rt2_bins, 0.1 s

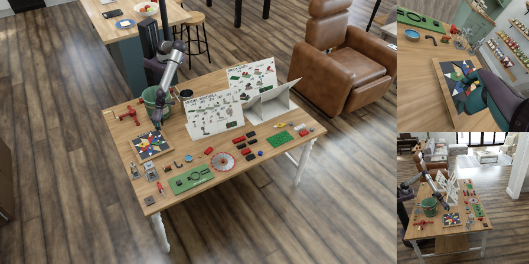R 477 -475 100, 3 -1 -100, 35 -93 2, 31, tips 15 24 125, 23 70 125, 6 70 125, -9 41 66, -21 39 60. Base. Camera 1702 -1330 1556, -49 49 -72, 75 66 -5

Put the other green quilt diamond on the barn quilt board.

0 127 145 137 129 129 142 175 128 128 128 128 128 128 128 128 128 128 128 128 128 128 128 128 128 128
